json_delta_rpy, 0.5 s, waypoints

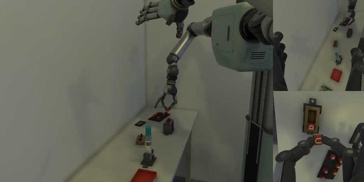R 300 -399 154, 16 13 -98, 97 -22 13, 10, tips 0 -15 144, 23 79 144, 0 13 146, -23 78 145. L 449 204 654, 22 -88 -41, -90 -3 -43, 126, tips 0 76 145, 23 -74 147, 0 -74 147, -23 -74 147. Base. Camera 590 1037 636, -6 -97 -25, -100 7 -3

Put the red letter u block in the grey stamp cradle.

{"right": {"position": {"x": -0.2, "y": 32.8, "z": -36.5}, "rotation": {"roll": 11.7, "pitch": 3.9, "yaw": -12.2}, "grip": 0.00, "thumb": {"thumb_x": 0.0, "thumb_y": 12.2, "thumb_z": -4.7}, "index": {"index_x": 0.0, "index_y": -0.4, "index_z": 0.2}, "middle": {"middle_x": 0.0, "middle_y": -16.9, "middle_z": -8.0}, "ring": {"ring_x": 0.0, "ring_y": 0.5, "ring_z": -0.3}}, "left": {"position": {"x": -0.2, "y": -1.1, "z": 0.4}, "rotation": {"roll": 0.0, "pitch": -0.1, "yaw": 0.0}}}
